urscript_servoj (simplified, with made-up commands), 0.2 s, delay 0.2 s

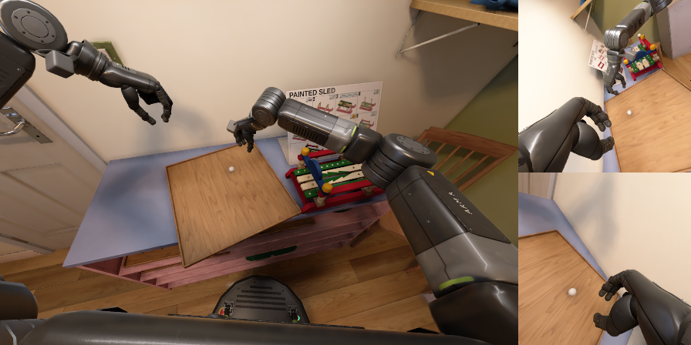R joints 81 10 -78 77 62 -63 26, 559 81 153, 0 0 -100, 76 65 0, 30, tips 15 24 124, 23 69 126, 6 70 125, -10 40 66, -21 39 60. L joints 93 64 -66 94 106 -80 -22, 479 298 315, 0 0 -100, -59 81 0, 16, tips 15 -31 124, 23 -62 125, 7 -62 125, -10 -40 66, -21 -39 60. Torso joints 296. Base. Head 3 49. Camera 89 6 581, 63 3 -78, 5 -100 0
right: servoj([1.4172, 0.1820, -1.3624, 1.3406, 1.0745, -1.1054, 0.4621])
right: rq_move(176)
right: set_thumb([0.015, 0.024, 0.124])
right: set_index([0.023, 0.069, 0.126])
right: set_middle([0.006, 0.070, 0.125])
right: set_ring([-0.010, 0.040, 0.066])
right: set_little([-0.021, 0.039, 0.060])
left: servoj([1.6208, 1.1241, -1.1543, 1.6415, 1.8555, -1.3928, -0.3774])
left: rq_move(212)
left: set_thumb([0.015, -0.031, 0.124])
left: set_index([0.023, -0.062, 0.125])
left: set_middle([0.007, -0.062, 0.125])
left: set_ring([-0.010, -0.040, 0.066])
left: set_little([-0.021, -0.039, 0.060])
set_torso([0.296])
set_base([0.000, 0.000, 0.0000])
set_head([0.0523, 0.8489])

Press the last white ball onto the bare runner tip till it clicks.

right: servoj([1.3620, -0.0274, -1.4802, 1.0817, 1.0128, -0.9501, 0.4973])
right: rq_move(177)
right: set_thumb([0.015, 0.025, 0.124])
left: servoj([1.6401, 1.1867, -1.1023, 1.4190, 1.9150, -1.5573, -0.6384])
left: set_thumb([0.015, -0.031, 0.125])
left: set_index([0.024, -0.062, 0.125])
left: set_middle([0.006, -0.062, 0.126])
left: set_ring([-0.010, -0.040, 0.065])
left: set_little([-0.021, -0.039, 0.059])
set_base([0.000, 0.000, 0.0002])
